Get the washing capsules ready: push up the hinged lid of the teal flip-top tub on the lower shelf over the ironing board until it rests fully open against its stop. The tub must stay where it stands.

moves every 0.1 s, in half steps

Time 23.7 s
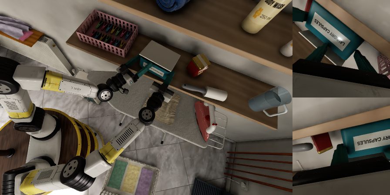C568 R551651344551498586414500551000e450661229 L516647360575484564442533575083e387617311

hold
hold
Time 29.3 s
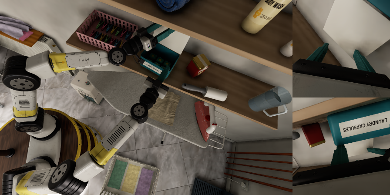C568 R543642345550499586414500550000e445652226 L538612381581483556453539579079e397623317

hold
R498498498 L485496493e496496491
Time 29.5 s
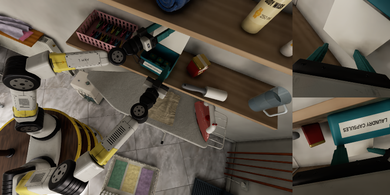C568 R543642346550499586414500550000e445652226 L537612381581483556453539579080e397623317

R497488493 L469496481
R488478477 L450498465
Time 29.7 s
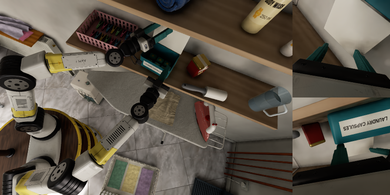C568 R543640345550500587413500550000e444651227 L534612379581483556453539579080e394621316

R482474459500500500540 L432496453502500498530
R481478447500500500540 L422496445
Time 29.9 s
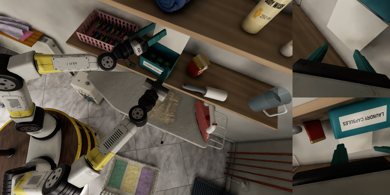C568 R541638340550500586414500550000e442648223 L526611373581482556454539580080e387618314

R479488444500500500540 L418498442
R479494443500500500540 L417500440
